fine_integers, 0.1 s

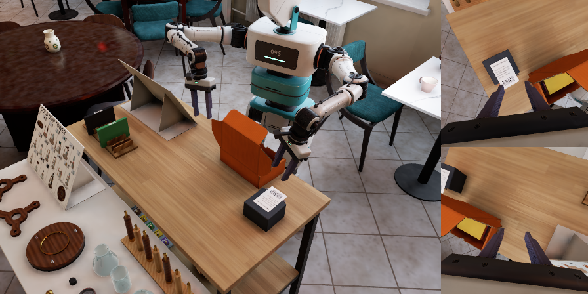R 472 -180 1000, 16 17 -97, -2 -98 -17, 58. L 619 252 992, 3 -23 -97, -56 -81 17, 58. Base. Camera 1595 566 1943, -66 -39 -64, -51 86 1
47180,-18025,99961,-29611,577,-2363,5772,61864,25181,99180,28014,-8565,1456,5808,0,0,0

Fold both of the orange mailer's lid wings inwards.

47265,-18012,99149,-29649,660,-2466,5772,61844,25158,99193,28017,-8567,1458,5808,-1,-5,2
